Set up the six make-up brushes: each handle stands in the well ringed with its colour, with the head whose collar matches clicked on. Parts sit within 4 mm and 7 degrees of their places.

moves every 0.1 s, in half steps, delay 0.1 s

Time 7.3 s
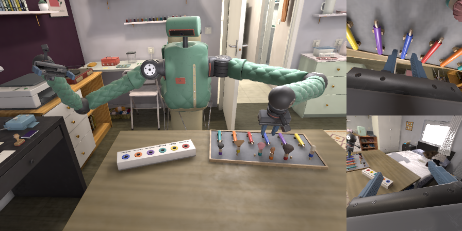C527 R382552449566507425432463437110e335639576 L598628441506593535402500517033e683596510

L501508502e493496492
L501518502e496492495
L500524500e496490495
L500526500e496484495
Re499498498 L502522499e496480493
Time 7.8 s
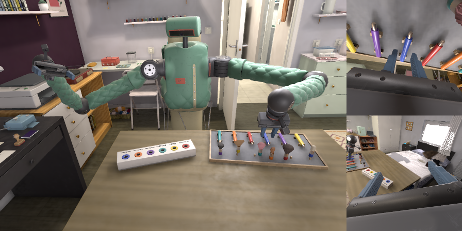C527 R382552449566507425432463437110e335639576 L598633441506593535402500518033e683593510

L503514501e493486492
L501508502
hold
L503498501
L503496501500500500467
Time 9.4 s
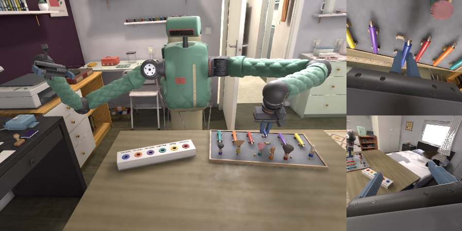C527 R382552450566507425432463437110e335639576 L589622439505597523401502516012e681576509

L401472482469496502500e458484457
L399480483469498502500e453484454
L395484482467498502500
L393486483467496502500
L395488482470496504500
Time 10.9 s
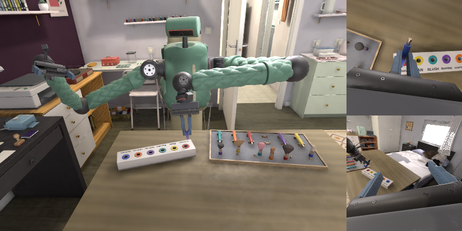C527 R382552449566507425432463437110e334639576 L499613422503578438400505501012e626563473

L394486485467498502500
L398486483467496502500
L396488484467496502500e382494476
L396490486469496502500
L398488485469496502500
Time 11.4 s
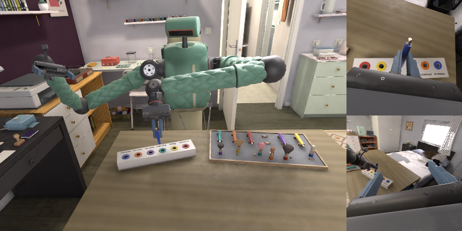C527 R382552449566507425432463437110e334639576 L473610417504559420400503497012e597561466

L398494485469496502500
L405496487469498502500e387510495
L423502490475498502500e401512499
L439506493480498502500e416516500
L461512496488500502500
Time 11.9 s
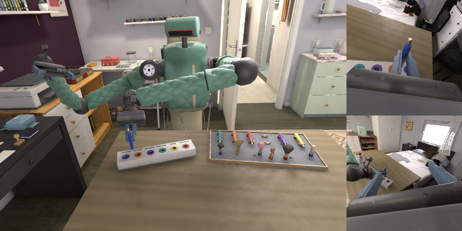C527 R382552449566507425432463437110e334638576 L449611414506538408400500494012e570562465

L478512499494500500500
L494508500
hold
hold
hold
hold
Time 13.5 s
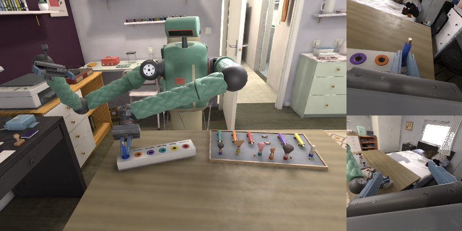C527 R382552449566507425432463437110e334638576 L445625413506535407400500494012e562566465

L503508503e486498503
hold
L503502501502500499500
hold
L503496501500500500500
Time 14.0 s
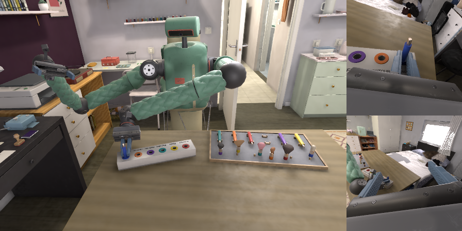C527 R382552449566507425432463437110e334638576 L445626413506535407400500494012e562565466

hold
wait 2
L501496502498500501521
hold
hold
L503498501
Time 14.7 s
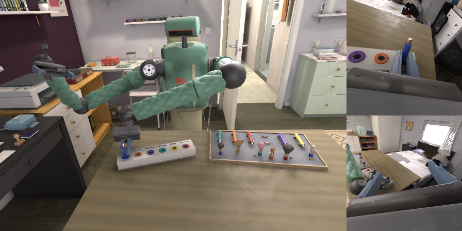C527 R382552449566507425432463437110e334638576 L445626413506535406400500494028e562565466

L503496503
L503490514502500499500
L503484528504500499500
L523480539511500501500
L549476547519502500500
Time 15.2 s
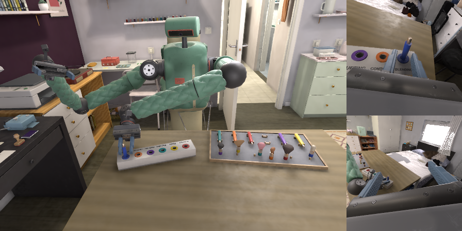C527 R382552449566507425432463437110e334638576 L446625416506537407400501494033e564563466

L574478545527504499500e575488496
L587486539533504498500e590492498
L595492532537504498500e601500500
L598496529539504498500e604506503
L601498524537504498500e604510508
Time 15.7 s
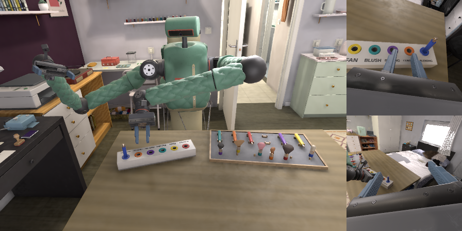C527 R382552450566507425432463437110e334639576 L467621427503561421400503498033e591560466

L600498522537504498500e601512511
L600500522537504498500e597516514
L600500522537504498500e597516519
L602502521539504498500
L600500522539504498500
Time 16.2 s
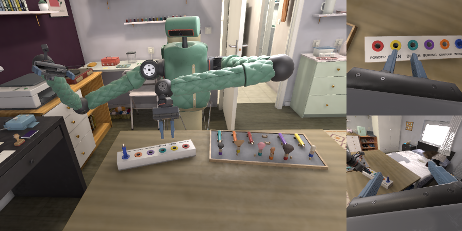C527 R382552450566507425432463437110e334639576 L493622432502584446400504504033e620562471

L599498520537504498500
L602498521537502498500
L599498520537504496500e573520529
L602498521539504496500e571518531
L600498522537504498500e561516530
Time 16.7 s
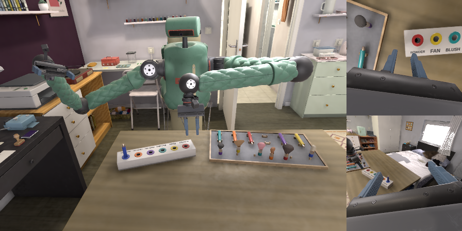C527 R382552449566507425432463437110e334639576 L520622438502598478401505509033e643567480

L600498522537504498500e559520531
L602500521537504498500
L600502522537504498500
L599504520537504496500
L591506520535504497500
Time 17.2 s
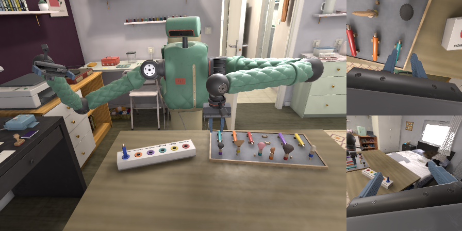C527 R382552449566507425432463437110e334639576 L549623444504599515401502515033e661572490

L580512520531504498500
L566516514525502498500
L544516511516502497500
L525518506510502499500e499510498
L510512505
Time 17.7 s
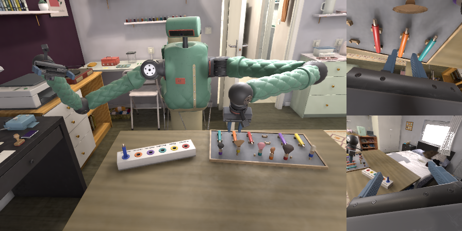C527 R382552449566507425432463437110e335639576 L564627447506593535402500517033e668577495

hold
hold
hold
L503508501
L503518501
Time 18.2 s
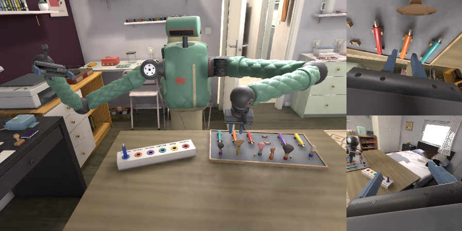C527 R382552449566507425432463437110e335639576 L564629447506593535402500517033e668577496

L500524500
L500524500
L501522502
L501516502
hold
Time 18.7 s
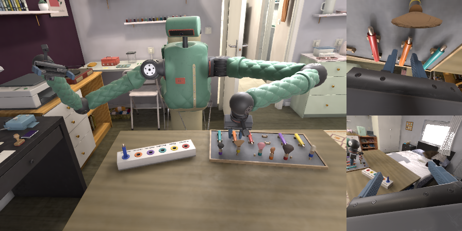C527 R382552449566507425432463437110e335639576 L564635447506593535402500518033e668580495

L503500501
L503498501500500500467
hold
hold
hold
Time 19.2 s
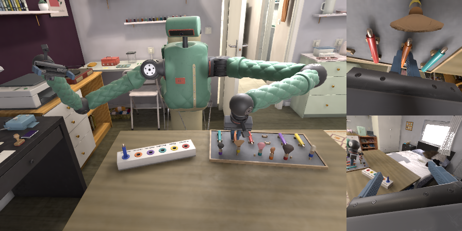C527 R382552449566507425432463437110e335639576 L564636447506593536402500518012e668581495

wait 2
L501480502
L499462503497500499500
L486448496487498500500
L471440489477498501500
L448446483469496502500e471462482
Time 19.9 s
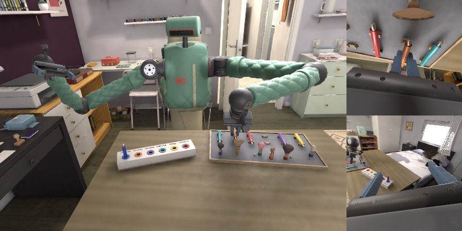C527 R382552449566507425432463437110e335639576 L562627446506595530401501517012e666576495

L430460479465496501500
L418468475463496502500
L415474473463494502500
L413482474463494502500
L413486474463496504500
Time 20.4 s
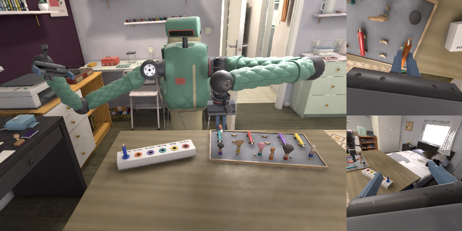C527 R382552449566507425432463437110e334639576 L541618439505600497401505511012e654567487

L414486476463496504500
L412486474461494502500e429478463
L412488475463494502500e422476463
L412488475463496502500
L414490476463496502500
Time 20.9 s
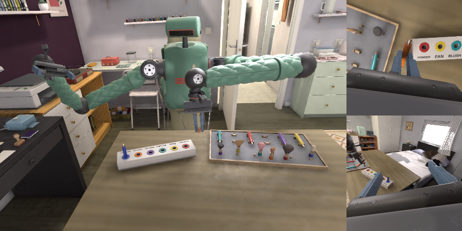C527 R382552449566507425432463437110e334639576 L517615431504593464400506504012e636561478

L416490475463496502500
L414488476463496502500
L412486476461494502500e402486471
L412486476461494502500e399486474
L412486476463496502500e399494476
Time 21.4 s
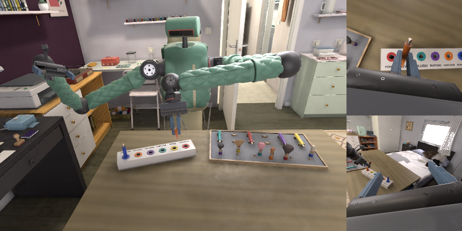C527 R382552449566507425432463437110e334639576 L492613424505575434400505498012e612556470

L415490478463496502500e394500478
L417492477463494502500e389502482
L417494479465496501500e390506486
L420496480465496501500e396508490
L434498484469496502500
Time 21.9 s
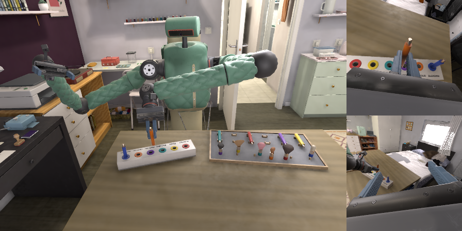C527 R382552449566507425432463437110e334639576 L466612417508547412400502492012e585555467

L450504489477496501500
L466510494485498501500
L482514497
L494508500
hold
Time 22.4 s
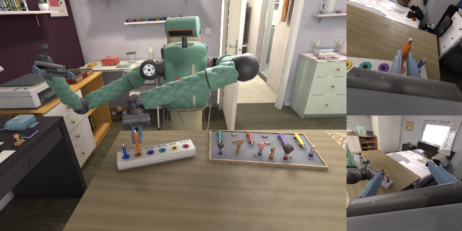C527 R382552449566507425432463437110e334638576 L458614415510536407401500490012e574558466

hold
hold
hold
L503506501
L503514501
L503520501
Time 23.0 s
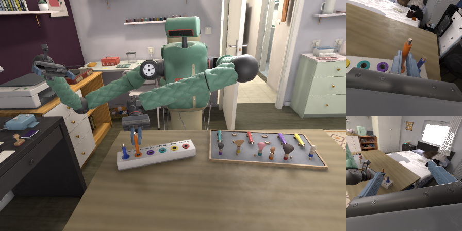C527 R382552450566507425432463437110e334638576 L458617415510536407401500490012e574559466

L503520501
L501520504
L503526501
L502526499e484520497
L503520501
